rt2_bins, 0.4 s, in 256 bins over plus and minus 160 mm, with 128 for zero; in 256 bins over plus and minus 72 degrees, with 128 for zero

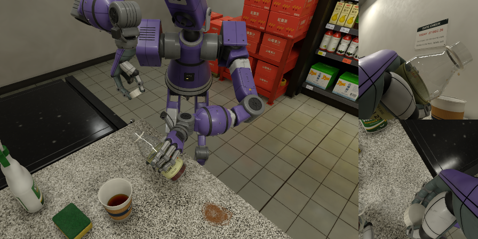R 505 -174 258, 28 53 -80, -17 -80 -58, 34, tips 15 21 124, 24 70 125, 7 71 126, -10 43 56. L 673 -107 120, 71 -62 -34, -63 -34 -70, 45, tips 20 -26 121, 22 -104 125, 4 -68 123, -14 -70 120. Camera 1120 -15 658, -77 -2 -64, -4 100 1

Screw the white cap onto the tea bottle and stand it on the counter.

0 131 133 120 128 128 128 204 128 128 128 128 128 128 128 128 128 128 128 128 63 121 129 114 134 116 174 128 128 128 128 128 128 128 128 128 128 128 128
